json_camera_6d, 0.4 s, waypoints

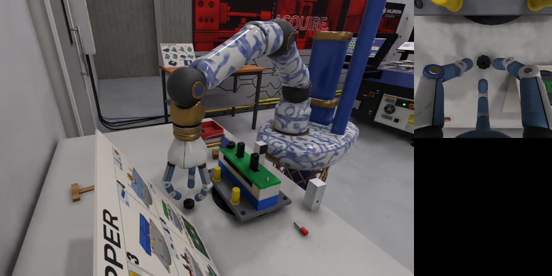R -43 128 526, -1 90 44, -10 44 -89, 38, tips 0 -27 146, 23 13 147, -24 14 147. Base. Camera 394, 2 -90 -44
{"arm": {"position": [-0.043, 0.128, 0.526], "rotation": [0.995, 0.058, -0.085, -0.102, 0.440, -0.892], "gripper": 0.038, "thumb": [0.000, -0.027, 0.146], "index": [0.023, 0.013, 0.147], "middle": [-0.024, 0.014, 0.147]}, "base": [0.000, 0.000, 0.000]}

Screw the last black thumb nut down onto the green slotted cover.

{"arm": {"position": [-0.045, 0.156, 0.537], "rotation": [0.995, 0.061, -0.080, -0.099, 0.437, -0.894], "gripper": 0.038, "thumb": [0.000, -0.027, 0.147], "index": [0.023, 0.013, 0.147], "middle": [-0.024, 0.014, 0.147]}, "base": [0.000, 0.000, 0.000]}
